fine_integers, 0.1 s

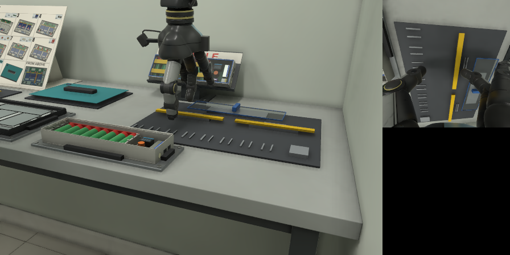R 673 182 62, 7 7 -99, 68 72 10, 82, tips 0 -61 176, 30 119 162, 0 45 175, -30 125 157. Base. Camera 397 -522 269, 37 86 -34, 92 -39 2
67251,18195,6206,11430,28825,1467,8238,0,-6063,17596,3034,11928,16171,0,4504,17533,-3034,12484,15681,0,0,0

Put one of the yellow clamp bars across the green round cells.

68202,19107,5489,11412,28802,1499,6515,0,-5163,17596,3034,12443,15691,0,3504,16033,-3034,12489,15685,6,1,1
